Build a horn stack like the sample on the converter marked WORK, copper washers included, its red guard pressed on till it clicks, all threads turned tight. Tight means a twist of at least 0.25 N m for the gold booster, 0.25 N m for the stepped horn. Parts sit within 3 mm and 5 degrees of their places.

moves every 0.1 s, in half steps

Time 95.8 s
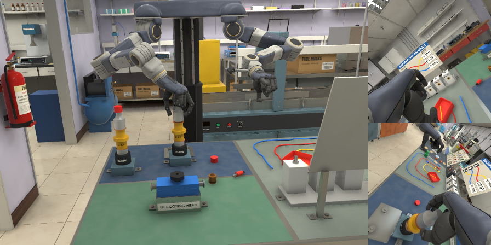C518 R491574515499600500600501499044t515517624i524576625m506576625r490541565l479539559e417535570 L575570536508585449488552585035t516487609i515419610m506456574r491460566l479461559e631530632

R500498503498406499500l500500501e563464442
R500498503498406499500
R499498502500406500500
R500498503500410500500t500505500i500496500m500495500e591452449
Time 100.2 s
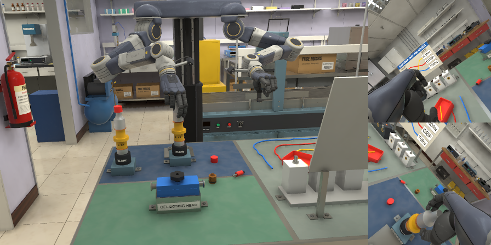C518 R492574515499600501545501411043t515518624i524576625m506576625r490540563l478540556e413540576 L575570536508585449488552585035t516487609i515419610m506456574r491460566l479461559e631530632

R497498500500408497500r500500502l500500502
R498498499498410499500r500500502
R500498500500410500500r500500502
R500498503501408498500l501500501
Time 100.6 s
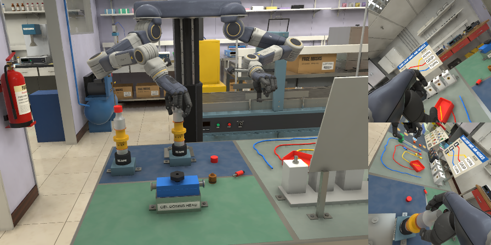C518 R491574515499600500592501460043t515518624i524576625m506576625r490540565l478540558e411536575 L575570536508585449488552585035t516487609i515419610m506456574r491460566l479461559e631530632

R499498502501406498500
R499498502500406500500l500500501e553472445
R502498501498406499500
R502498501498406499500
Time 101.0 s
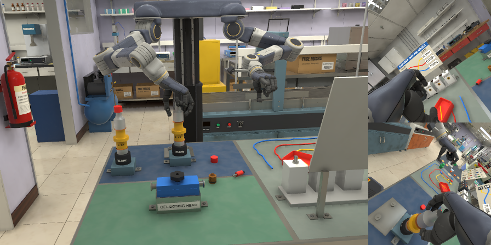C518 R491574515500600500595500531043t515518624i524576625m506576625r490540566l478539559e422531564 L575570536508585449488552585035t516487609i515419610m506456574r491460566l479461559e631530632

R500500503500406500500e584456444
R500500503500406500500t500503500i499497500m500497500
R500498503500416500500t500505500i499495500m500495500
R499498504499432502500m500495500
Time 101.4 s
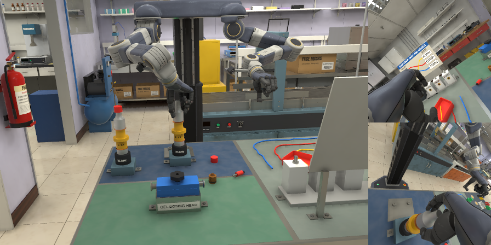C518 R492574515501600500554499584038t515520624i523573625m506574625r490540566l478540559e440522554 L575570536508585449488552585035t516487609i515419610m506456574r491460566l479461559e631530632

R498498503499454502500t500504500i500496500m500495500
R498498503500476500500t499501500i501500500m500499500
R496500502499496502500t500512497i500496499m500496498r500500499l501500499
R498500503499510502500t501522494i499490498m500491497r500500497l501500497
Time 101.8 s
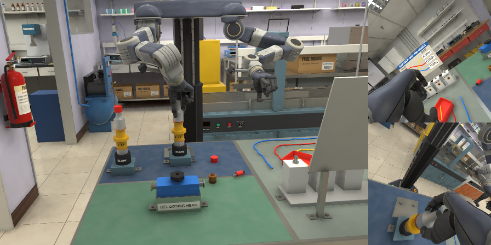C518 R492574515500600500535500594033t515523624i524571625m506570625r490540566l478539559e446520552 L575570536508585449488552585035t516487609i515419610m506456574r490460566l479461559e631530632

R498500503500532500500t502519495i499491498m500492497
R498500503500556500500t503521494i499490498m499491497r500500497l501500498e449518513
R498500503500576500500t503523493i498490497m499490496r500500497l501500498
R498500503500588500500t503524492i498489497m499489496l500500498e416536539
